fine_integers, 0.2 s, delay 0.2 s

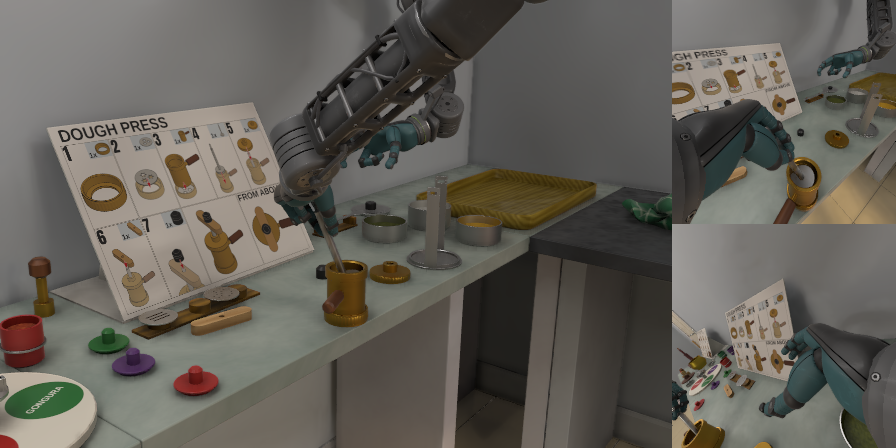R 89 -155 940, 56 70 -44, 78 -63 0, 80, tips 15 -1 124, 24 94 125, 7 94 125, -10 40 66. L 257 169 911, -46 -26 -85, -30 94 -13, 0, tips 18 -39 124, 23 -49 124, 8 -56 126, -10 -43 56. Base. Camera 530 1165 1215, -27 -92 -28, -96 28 1
8852,-15539,93966,-21135,-10048,-13075,8025,1506,-84,12443,2376,9446,12549,655,9437,12524,-1016,4012,6606,25673,16882,91094,3570,-25828,2814,0,1781,-3896,12368,2321,-4889,12379,801,-5601,12610,-993,-4281,5563,0,0,0

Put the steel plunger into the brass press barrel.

8825,-15513,93954,-21134,-10045,-13073,8030,1521,-86,12446,2372,9461,12547,653,9487,12522,-1015,4012,6616,23605,16854,91269,3477,-27931,3233,0,1076,-5390,11771,2095,-4241,12085,585,-4368,11906,-990,-4243,5597,5,-6,1
